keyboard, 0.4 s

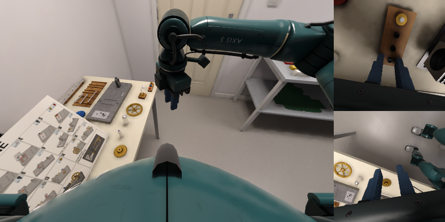R 14 301 289, -1 100 -1, 47 -1 -88, 28. L -605 562 201, 0 100 0, 21 0 98, 22. Base. Head 0 50. Camera 594, 0 77 64, 100 0 0

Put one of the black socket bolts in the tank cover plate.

L> f1
